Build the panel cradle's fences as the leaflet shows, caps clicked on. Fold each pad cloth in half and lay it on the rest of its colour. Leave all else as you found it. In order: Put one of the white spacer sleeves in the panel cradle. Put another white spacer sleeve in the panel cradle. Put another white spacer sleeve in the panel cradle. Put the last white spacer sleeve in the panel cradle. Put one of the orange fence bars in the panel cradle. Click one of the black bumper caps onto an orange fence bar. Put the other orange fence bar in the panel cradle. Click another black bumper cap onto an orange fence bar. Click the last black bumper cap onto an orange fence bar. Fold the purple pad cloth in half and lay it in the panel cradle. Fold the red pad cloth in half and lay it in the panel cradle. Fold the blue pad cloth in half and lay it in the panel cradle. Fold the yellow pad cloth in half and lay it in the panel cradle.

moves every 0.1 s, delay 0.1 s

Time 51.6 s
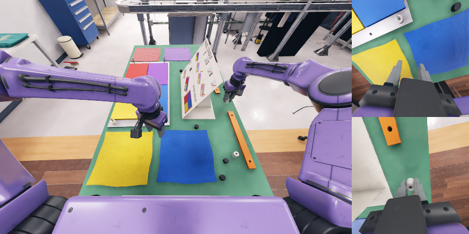C554 R579629375500600500600500503021e593543298 L481607309500600499587500451044e406525283 E500554

R503469465
R504473454
R504475447e528471456
R504476442
R503476441
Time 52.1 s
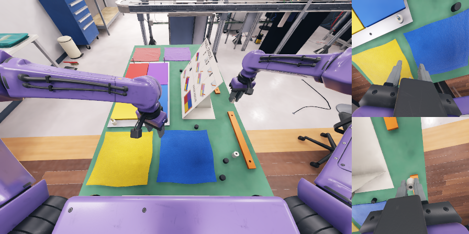C554 R580617362500600501600500502021e600531286 L481607309500600499587500451044e406526283 E500554

R502475443
R501474446499501500500
R499473449e517485452
R498473452499502500500
R496475456e514493458
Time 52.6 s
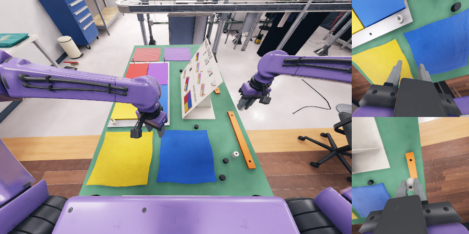C554 R581607341500600501600500502021e608523267 L481607309500600499587500451044e406526283 E500554

R495477462e522508465
R495482470499501500500e530523476
R496486478e532532485
R499491487e525527492
hold
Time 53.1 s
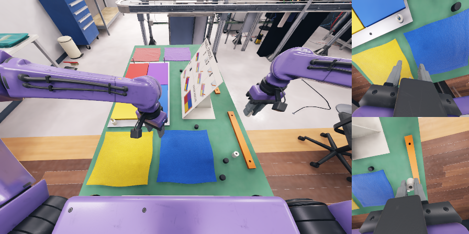C554 R580599328500600501600500501021e617526254 L481607309500600499587500451044e406526283 E500554

hold
hold
hold
hold
B500500499
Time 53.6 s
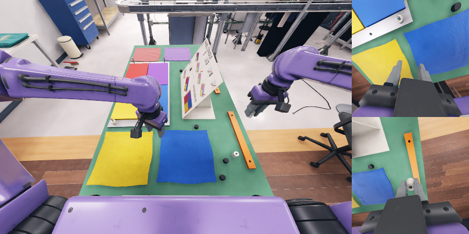C554 R579597325500600500600500500021e621530253 L481607309500600499587500451044e406526283 E500554

B497500492
B493500479
B487500462
R502499497 B482501448
R502500497501501500500 L502499498 B477501436
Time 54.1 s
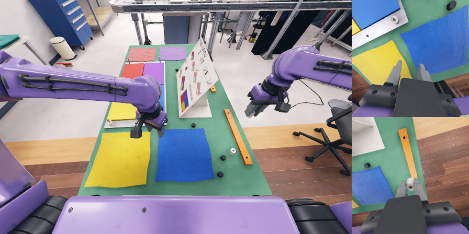C555 R580597325500600500600500500021e621530250 L481608309500600499587500450044e408525283 E500554

L502499499501501500500 B475502428
R500500498 L501499499 B473502424
R500499499 B473502423
B474502426
B476502431
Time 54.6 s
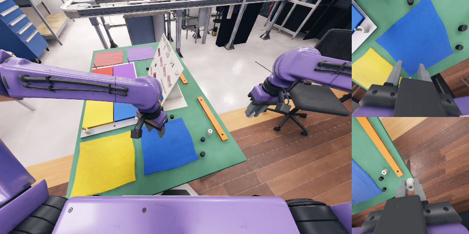C554 R580598325500600501600500499021e621531248 L481607309500600500587500450044e408525284 E500554

B479501441
R499500501 B483501454
B489501468
R498500502 L498501501 B494500483
R498500503 L498501501500499500500
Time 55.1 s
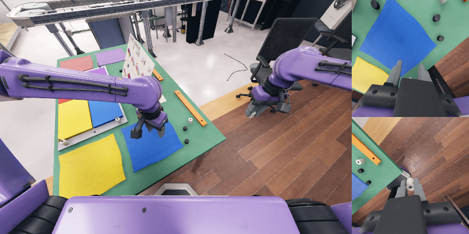C554 R580597325500600501600500499021e621531253 L481607310500600500586500450044e406525284 E500554

R498500502499500500500
R498500501
hold
hold
hold
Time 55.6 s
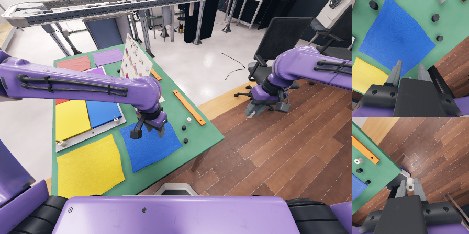C554 R579597325500600500600500499021e620530253 L481607309500600500587500451044e406525283 E500554

hold
L505500504
L511500509
L520501516
L527503522
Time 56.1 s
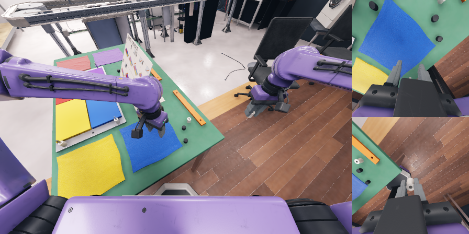C554 R579597325500600500600500499021e621530253 L482607310500600500587500450044e408525284 E500554

L534505529
L539508534e541509527
L542511537e544514528
L544513538e545518528
L544516538
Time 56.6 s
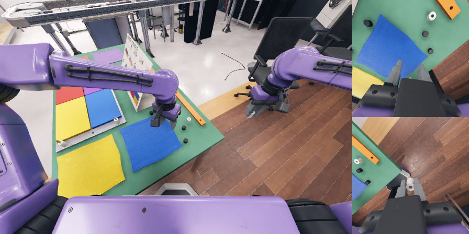C554 R579597325500600500600500499021e620530253 L494609321499600500587500451044e421527292 E500554

L543517538
L541520537
L539522535
L534524532501499499500
L529524527
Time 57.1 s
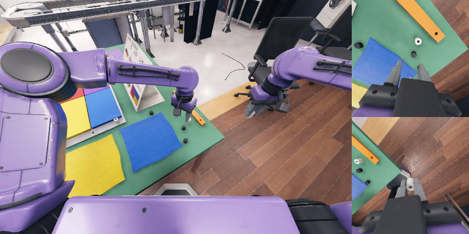C554 R579597325500600500600500499021e620530253 L511616335499600499587500450044e439535301 E500554

L522521522e525525510
L516517516
L509512510
hold
L501502502500499500500
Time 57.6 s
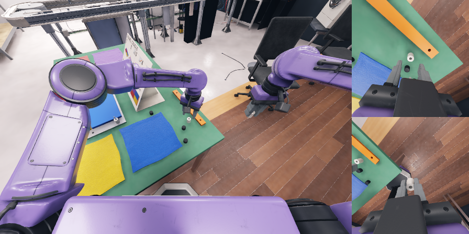C554 R579597325500600500600500499021e620530253 L520623343500600500587500451044e449543305 E500554

hold
L500500500
hold
hold
L500512500
L499524501501500499500
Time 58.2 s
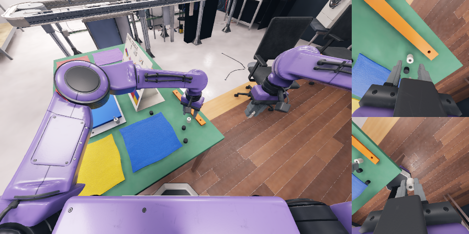C554 R579597325500600500600500499021e620530253 L520624344500600500588500452044e450544305 E500554

L499535501
L499537501
L500528500
hold
hold
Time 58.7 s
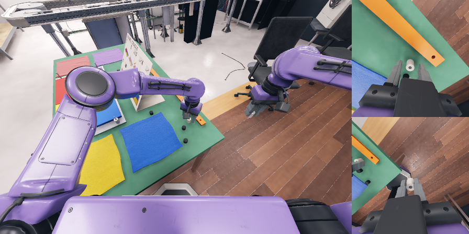C554 R579597325500600500600500499021e620530253 L520635344500600500588500452044e451549306 E500554

hold
hold
L500500500500500500460
L500500500500500500460
L500500500500500500477
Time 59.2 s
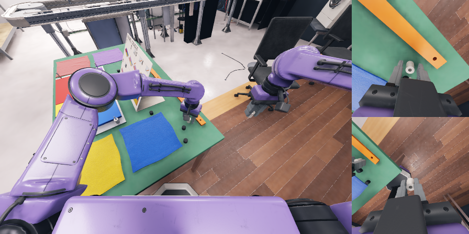C554 R579597325500600500600500499021e620530253 L520637344501600501588500452023e452549306 E500554

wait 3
L500494500e497500501
L500486499
L499476499
L498468498
L497460496500497501500
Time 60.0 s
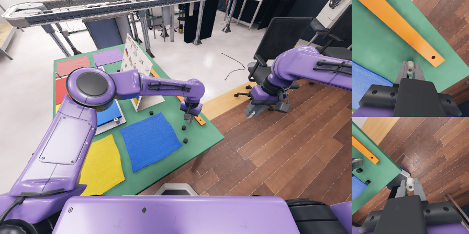C554 R579598325500600500600500499021e620530253 L520634344501600501588500452019e451548306 E500554

L495455494500493501500e492475490
L491453491499487500500
L485454488499484500500
L477456483499481500500
L470457479499480501500
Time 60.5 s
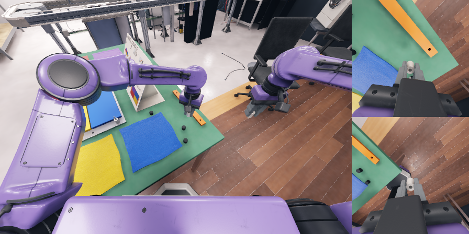C554 R579597325500600500600500499021e620530253 L517617342500600501592500461019e447538302 E500554

L464460474499480501500e464464476
L459463472499480501500
L457469471499482500500
L459475473499484500500
L465482477499487501500
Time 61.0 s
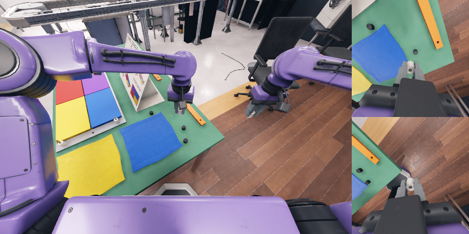C554 R579597325500600500600500499021e620530253 L504602333500600500599500486019e434525293 E500554

L473487482499490501500
L482493489
hold
L496499497
hold
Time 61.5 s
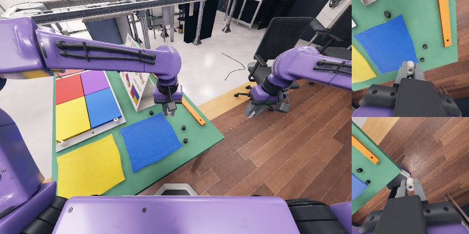C554 R579597325500600500600500499021e620530253 L494597326500600500600500499019e425519286 E500554

hold
L500500500
hold
B498500496
B495500488
B490500478
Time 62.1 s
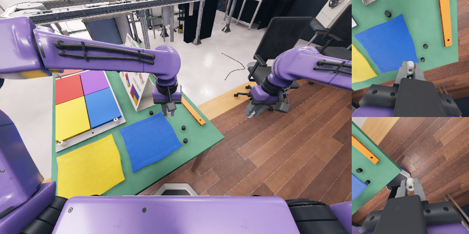C554 R579597325500600500600500499021e620530253 L494597326500600499600500499019e425519285 E500554

R501499498 B486500468
L501499498 B482501459
R501499498 B479501450
L501500499 B475501443
B472502437
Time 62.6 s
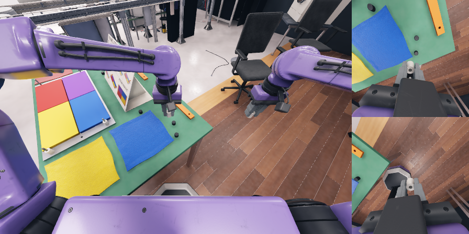C554 R579597325500600500600500499021e620530256 L494597326500600499600500499019e423519285 E500554

L501499499 B469502430
R501499498 Le498502502 B466502425
B464503422
B463503416
B462503414
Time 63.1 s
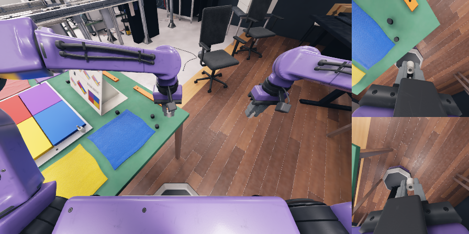C554 R580597325500600500600500499021e619530258 L494597326500600499600500499019e422519285 E500554

B461503413
B460504412
B461504411
B461503414
B462503418
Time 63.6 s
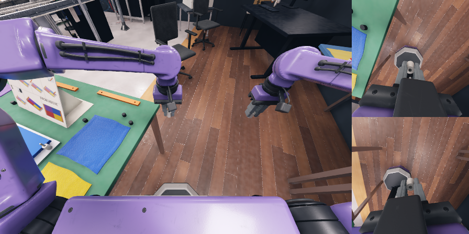C554 R580597325500600500600500499021e619530258 L494597326499600499600501499019e422519286 E500554

B464503421
B466503423
B468503429
B470502436
R499500500 B474502443
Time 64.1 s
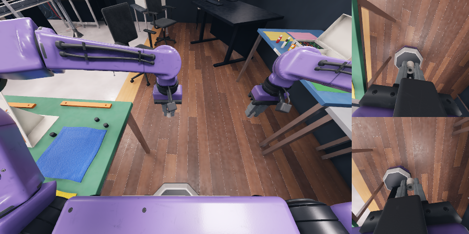C554 R580597325500600500600500499021e620530257 L494597326499600500600501499019e423519286 E500554

B477502450
R498500501 B481502457
L499501501 B484501466
R499500501 B489501475
B493501483
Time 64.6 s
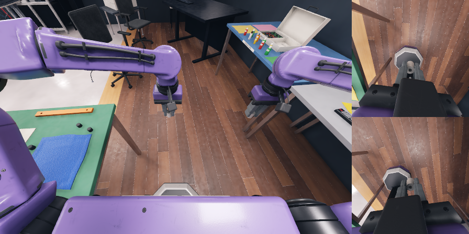C554 R579597325500600500600500499021e620530254 L494597326499600500600501499019e424519287 E500554

R498500502 L498500501 B497501491
B502501497
B510501499
B519501498
B528501496
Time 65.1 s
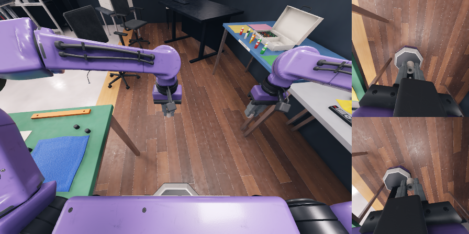C554 R579597325500600500600500499021e620530253 L494597326500600500600500499019e424519286 E500554

B535500494
B543500493
B550500494
B556500496
B561500496
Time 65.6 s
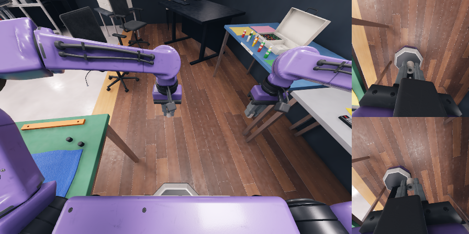C554 R579597325500600500600500499021e620530251 L494597326499600500600501499019e424519284 E500554

B566500496
B570499496
B573499496
B575499497
B576499499
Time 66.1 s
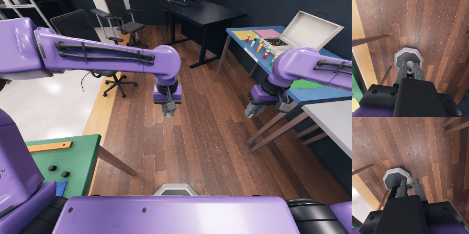C554 R579597325500600500600500499021e620530249 L494597326500600500600500499019e424519283 E500554

B576499499
B576499499
B574499500
B571499501
B567499502
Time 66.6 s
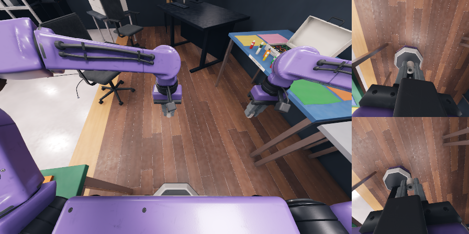C554 R579597325500600500600500499021e620530249 L494597326500600499600500499019e424519282 E500554

B563500502
B558500502
B552500501
B545499500
B538500500
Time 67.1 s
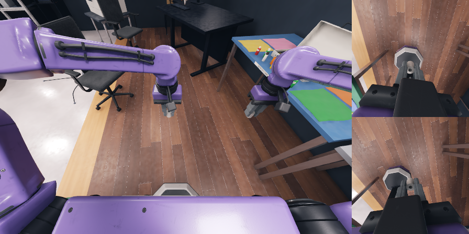C555 R579598325500600500600500499021e620530250 L494597326500600499600500499019e424519283 E500554

B530500501
B522500502
B514500500
hold
L500499498 B504500503
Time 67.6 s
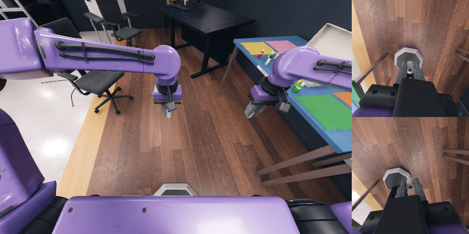C555 R579598325500600500600500499021e620530252 L494597326500600499600500499019e424519285 E500554

B507500509
B514500516
B520500523
B526500529
R499501502 L499501501 B531501535
